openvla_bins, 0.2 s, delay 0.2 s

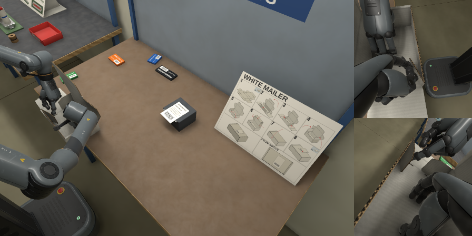R -483 39 1168, 1 62 78, -60 -62 50, 53, tips 16 10 123, 26 79 124, 6 80 124, -16 81 121. L -635 -63 1174, -59 58 56, -74 -67 -7, 0, tips 35 -77 95, 29 -110 120, 6 -40 65, -13 -37 60. Base. Camera 1811, 0 -63 -78

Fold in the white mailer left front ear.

128 128 128 128 128 128 135 128 128 128 128 128 128 128 128 128 128 128 128 128 128 128 128 128 128 0 128 128 128 128 127 128 128 128 128 128 128 128 128 128 128
